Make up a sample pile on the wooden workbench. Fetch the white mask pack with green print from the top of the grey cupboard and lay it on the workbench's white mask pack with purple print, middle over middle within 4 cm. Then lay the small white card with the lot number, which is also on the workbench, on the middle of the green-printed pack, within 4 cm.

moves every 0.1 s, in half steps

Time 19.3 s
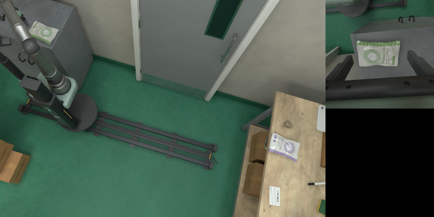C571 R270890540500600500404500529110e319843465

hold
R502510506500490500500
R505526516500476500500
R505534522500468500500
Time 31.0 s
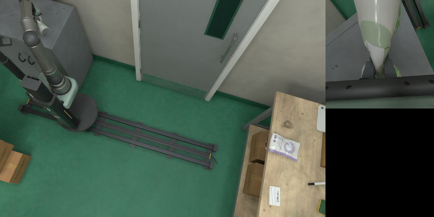C571 R287919564500600500429500429014e317845480

B500491489
B500488486
B501486483
B501484480
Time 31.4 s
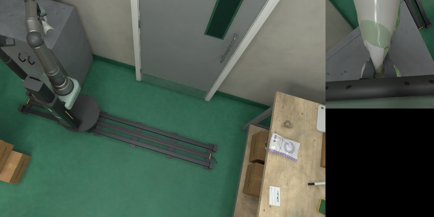C571 R297919564500600500426500432014e324845479

R500500500 B500482478
B501479476
B503477474
B503474471
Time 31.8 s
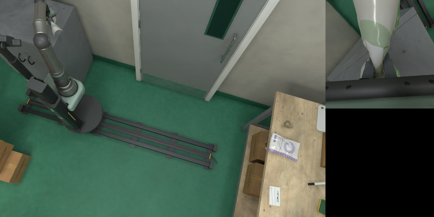C571 R315919563500600500422500438014e335845476

B503471469
B505469467
B506467465
B508464463
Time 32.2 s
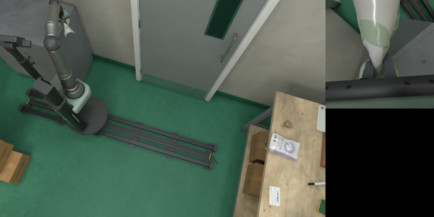C571 R340919561500600500416500446014e351845472

B510461460
B511458458
B513455457
B516453456
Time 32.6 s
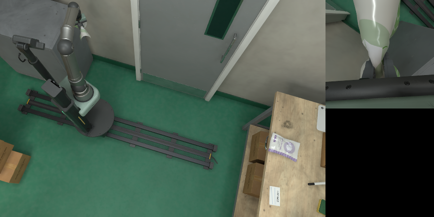C571 R374919555500600500409500458014e374845466

B518452454
B521450452
B524448451
B527446449
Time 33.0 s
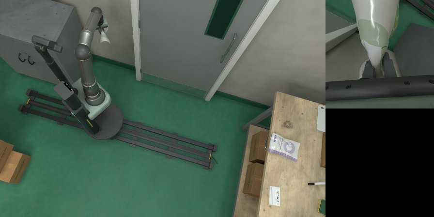C571 R415919546500600500404500471013e401845457

B531446448
B534445447
B537444447
B541444446
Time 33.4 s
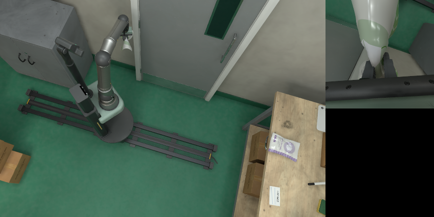C571 R462919532500600500401500488013e434845447

B544445445
R500500500500500500504 B547446444
B550447444
B553449443
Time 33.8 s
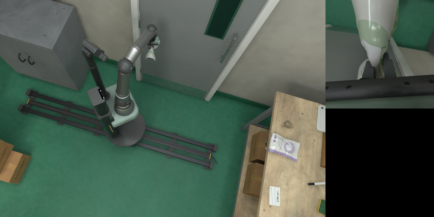C571 R511919513500600500400500505013e469845435

B556451443
B558453443
B560456443
B561460444
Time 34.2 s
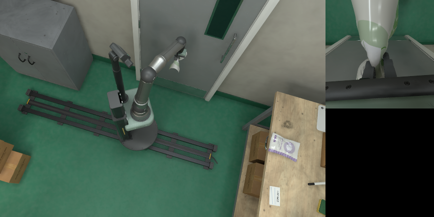C571 R561919491500600500403500523013e505845421

B563462444
B563465444
B564469444
B563473445
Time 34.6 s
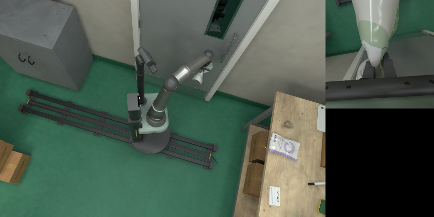C571 R606919466500600500408500539013e539845407

B563475446
B563479446
B561483447
B559485448
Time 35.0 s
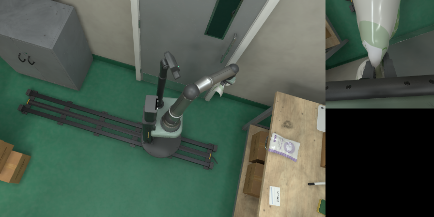C571 R646919441500600500416500554013e570845394

B557488450
B556491451
B553494453
B550496454
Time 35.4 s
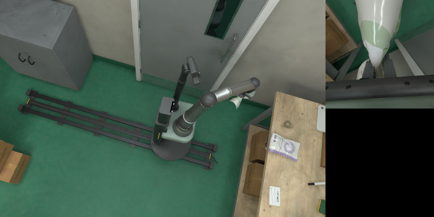C571 R677919417500600500425500566013e595845382

B547498455
B544500457
B541501459
B538502461
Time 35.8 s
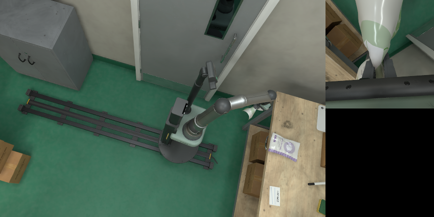C571 R701919396500600500435500576013e615845372

B535503463
B533504465
B530504467
B527505470
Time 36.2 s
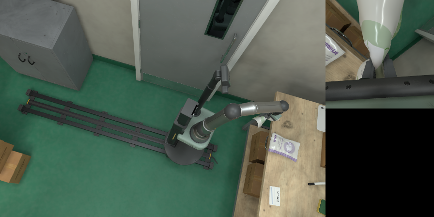C571 R717919378500600500444500583013e629845364

B524505472
B521504474
B519505476
B517505478
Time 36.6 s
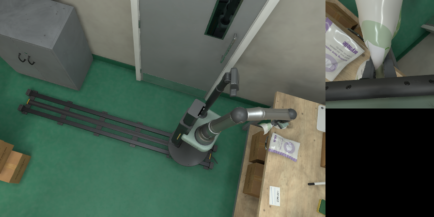C571 R727919366500600500451500587013e638845359

B514504481
B512504484
B510503486
B508502489
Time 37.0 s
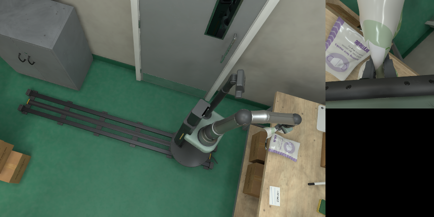C571 R733919358500600500455500589013e644845356

B506502491
B504502494
B502501497
hold
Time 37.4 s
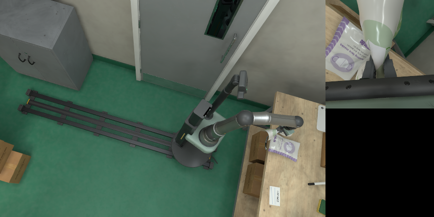C571 R735919355500600500457500590013e646845355

hold
hold
hold
hold
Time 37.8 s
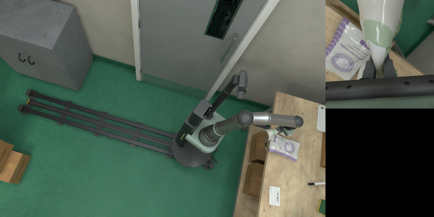C571 R735919355500600500457500590013e646845355

hold
R517508483500516500500
R536518466500530500500
R544522460500534500500
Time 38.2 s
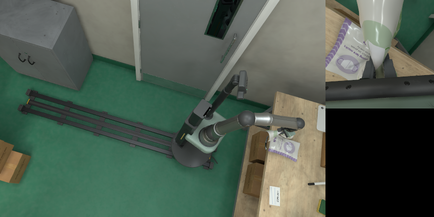C571 R739921351500600500468500595013e650846354

R540518462500534500500
R540518462500536500500
R542520460500536500500
R540520460500534498500
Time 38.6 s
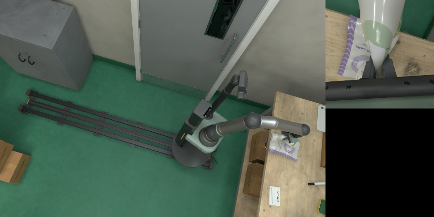C571 R748925342499600500495500600013e660850352

R540522462500534498500
R538526464498534500500
R536530466498534500500
R530538470500534498500
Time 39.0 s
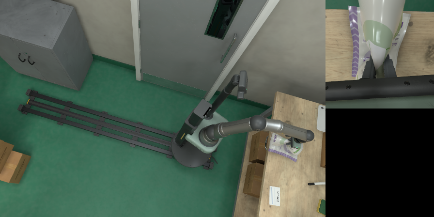C571 R756931334499600500521500598013e669854350

R523546477500532498500
R513550487500520500500
R506548496500508500500
R502536498
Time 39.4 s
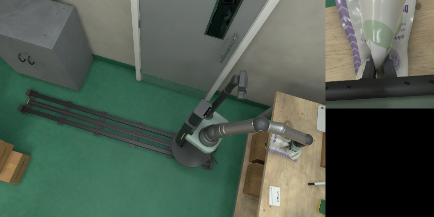C571 R760942331500600500537500593013e675858349

R500524498500500500540
R500514500500500500540
R500506500500500500540
R500502500500500500540
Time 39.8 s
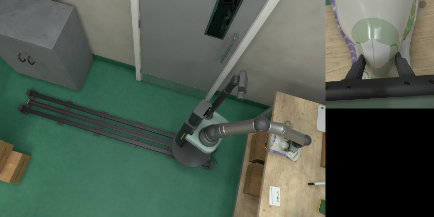C571 R760945331500600500537500593071e676859349

R500498500500500500539
R500498500
hold
hold
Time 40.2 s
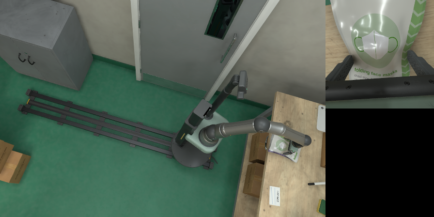C571 R760945330500600500537500593110e676858349

hold
hold
hold
hold
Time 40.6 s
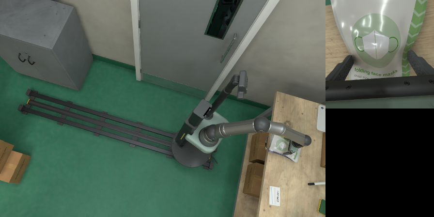C571 R760945330500600500537500593110e676858349

hold
R500460500
R498424494500502500494
R488432467500514500500
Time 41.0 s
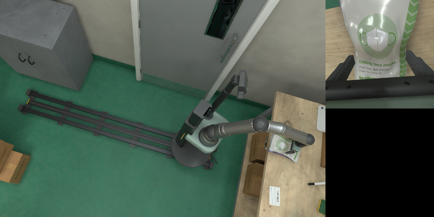C571 R759935329500600500539500592104e674857349

R479460439500528500494
R474478425500534500500
R472486421500536500496
R474494419500536500500
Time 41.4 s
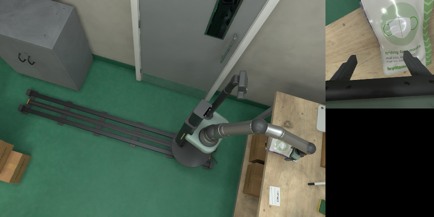C571 R753930312500600500562500579094e670855345

R471498417500534500500
R472504419500534500500
R472506419500534500500
R474508421500534500500
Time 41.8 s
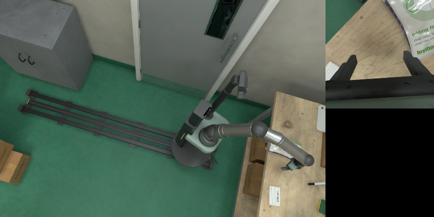C571 R747931294500600500580500560094e670856340

R472510419500536500500
R472510419500536500500
R474510421500534500500
R474512421498534500500
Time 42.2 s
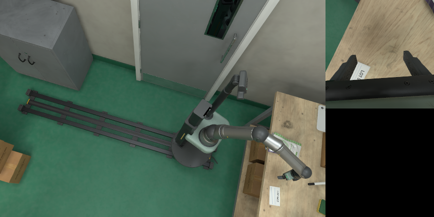C571 R741933276500600500593500536094e671858334

R472512419498534500500
R472510419500534500500e516520471
R472512421500534500500
R474512421500534500500
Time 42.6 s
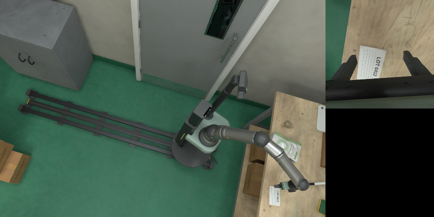C571 R735936259500600500600500510094e675863327

R472510419500534500500
R474512419500534500500
R476510427498532500500
R484506455498520500500
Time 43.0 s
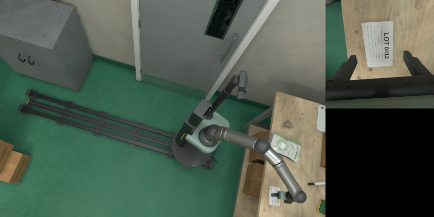C571 R729938242500600500599500485094e677869317

R495502486
hold
R500500500500500500500
R500504502
R500532506
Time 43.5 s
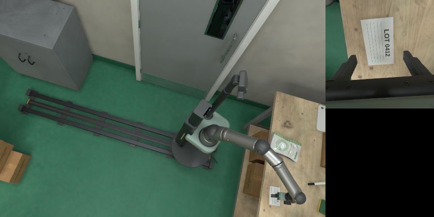C571 R728938242500600500599500484094e677870316

R500560508
R500560508
R500544504
R500530502
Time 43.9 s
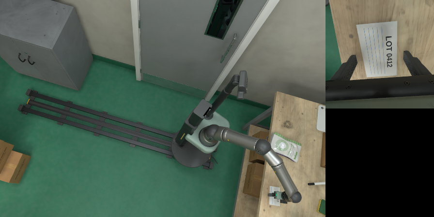C571 R729950243500600500599500484094e679871316

R500522500
R500512500
hold
R498500500500502500497
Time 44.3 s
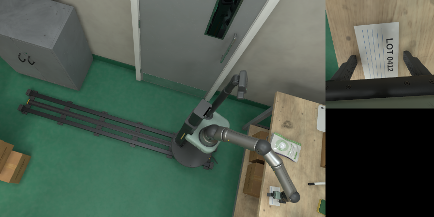C571 R729953243500600500599500484094e679871316

R500500500500502500496
R500502500500500500500
R500500500500500500497
hold
